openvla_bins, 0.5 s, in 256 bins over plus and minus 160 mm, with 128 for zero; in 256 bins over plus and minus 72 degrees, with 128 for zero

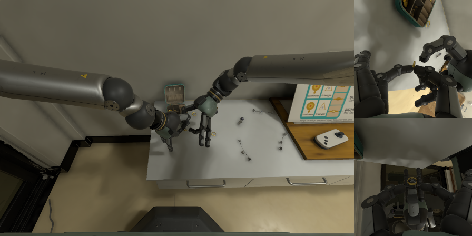R 35 37 589, -65 74 18, 57 63 -53, 27, tips 0 -23 129, 23 103 129, 0 22 130, -23 99 132. L 22 43 588, 50 22 84, 65 -73 -20, 0, tips 0 11 130, 23 -90 138, 0 -7 132, -23 -91 138. Base. Head 0 50. Camera 579, 0 -64 -77

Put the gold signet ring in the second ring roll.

220 117 114 141 189 115 67 128 128 128 128 128 128 128 128 128 128 128 128 132 102 160 96 99 105 0 128 128 128 128 128 128 128 128 128 128 127 128 128 128 128 128 128
